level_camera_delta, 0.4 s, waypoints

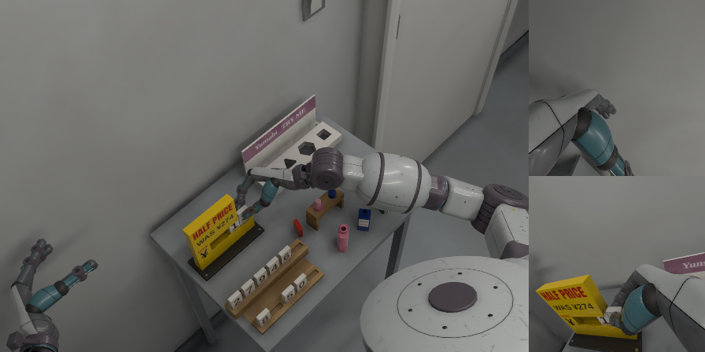R -157 1246 810, -61 61 -51, -66 -2 75, 6, tips 21 45 153, 28 71 155, 6 71 154. L -483 972 536, 46 0 89, 87 -22 -45, 119, tips 21 13 152, 30 -130 154, 6 -130 154. Camera 1346, -7 80 59, 100 8 0

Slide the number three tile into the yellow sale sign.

R500507501500500500494t503529489i501478490m501491496 L500500500
